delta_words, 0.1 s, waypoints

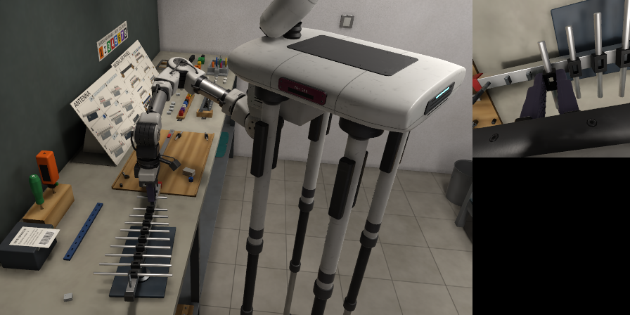R -235 791 1016, 0 100 0, 1 0 -100, 15. Base. Camera 917, 2 53 85, 100 -4 0

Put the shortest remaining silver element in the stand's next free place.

R down 10 close 15 B500500500
